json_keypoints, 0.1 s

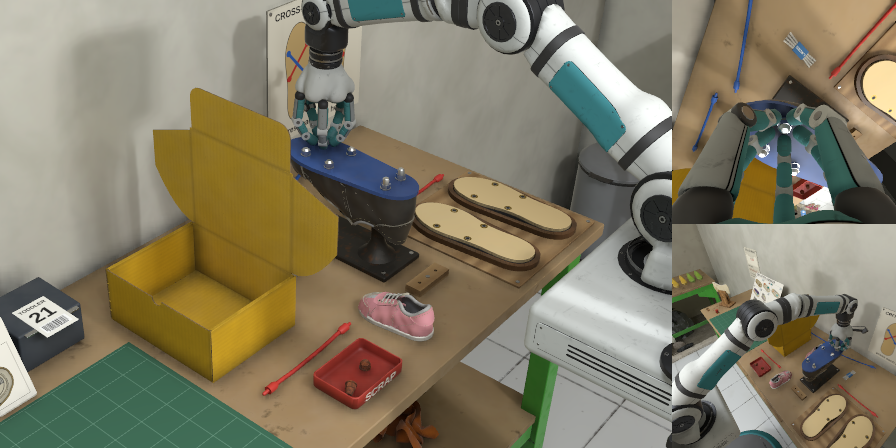R 758 -60 1009, 0 -1 -100, -95 30 0, 22, tips 0 -19 146, 18 -6 147, 11 15 147, -11 16 147, -18 -6 146. Base. Camera -311 1224 1906, 52 -65 -55, -77 -64 3
{"arm": {"points": [758.3, -59.1, 1128.8, 778.3, -66.0, 1008.8, 738.2, -53.4, 1008.8], "thumb": [0.0, -19.1, 146.4], "index": [17.6, -5.7, 146.9], "middle": [11.3, 15.0, 146.8], "ring": [-10.9, 15.8, 146.9], "little": [-18.1, -6.0, 146.3]}, "base": [0.0, 0.0, 0.000]}

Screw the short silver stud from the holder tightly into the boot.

{"arm": {"points": [758.4, -59.9, 1128.2, 778.3, -66.9, 1008.3, 738.3, -54.2, 1008.2], "thumb": [0.0, -19.2, 146.4], "index": [17.2, -5.5, 146.9], "middle": [11.4, 14.9, 146.8], "ring": [-10.7, 15.0, 147.1], "little": [-18.1, -6.6, 146.4]}}
